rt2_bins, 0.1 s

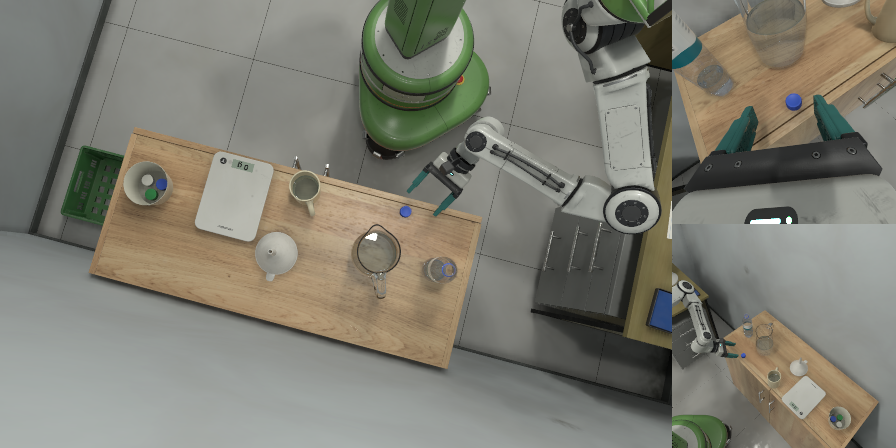R 445 -368 71, 25 -76 -60, -95 -31 0, 79. Camera 486 -654 1302, -8 4 -100, 50 86 0

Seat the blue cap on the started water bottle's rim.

0 125 128 127 128 128 127 54
